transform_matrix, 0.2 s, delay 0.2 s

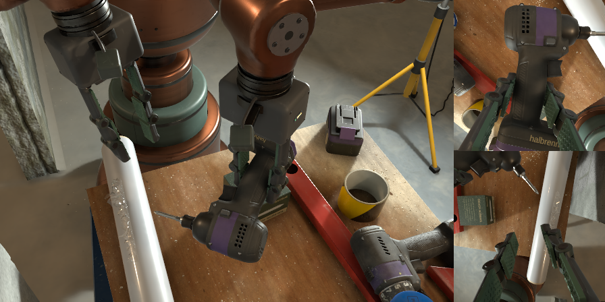R 531 296 249, 0 20 -98, 91 -41 -9, 40. L 500 478 208, 0 4 -100, -20 -98 -4, 42. Camera 896 587 731, -62 -25 -75, -39 92 2
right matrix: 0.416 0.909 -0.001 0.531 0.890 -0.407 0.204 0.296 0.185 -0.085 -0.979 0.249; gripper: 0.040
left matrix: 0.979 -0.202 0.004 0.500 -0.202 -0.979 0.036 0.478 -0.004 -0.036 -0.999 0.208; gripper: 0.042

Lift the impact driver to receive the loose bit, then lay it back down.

right matrix: 0.416 0.909 -0.001 0.531 0.891 -0.407 0.203 0.295 0.184 -0.085 -0.979 0.254
left matrix: 0.949 0.311 -0.048 0.483 0.308 -0.950 -0.057 0.500 -0.064 0.039 -0.997 0.161; gripper: 0.033
